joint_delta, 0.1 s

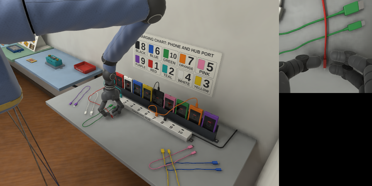R joints 94 19 -137 109 -49 -6 -172, 594 -117 864, -8 -7 -99, 97 -24 -6, 15, tips 0 -20 158, 15 18 160, -15 18 160. Torso joints 914. Base. Camera 39 -950 1661, 58 61 -54, 73 -69 1

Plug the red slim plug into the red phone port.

R503502501503499501501501t500500500i500500500m500501500 B500500500
